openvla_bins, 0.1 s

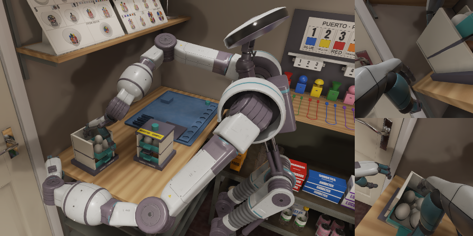R -387 122 1305, -7 87 50, -83 -32 45, 119, tips 21 -34 140, 30 148 142, 6 149 143. L -579 257 1273, -31 34 89, 36 91 -23, 60, tips 21 -18 153, 30 -98 155, 6 -98 155. Base. Camera 931, 5 -86 -51

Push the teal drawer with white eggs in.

139 127 118 128 126 127 255 128 128 128 128 128 128 128 128 128 128 128 128 128 128 128 129 128 128 128 128 128 128 128 128 128 128 128 128
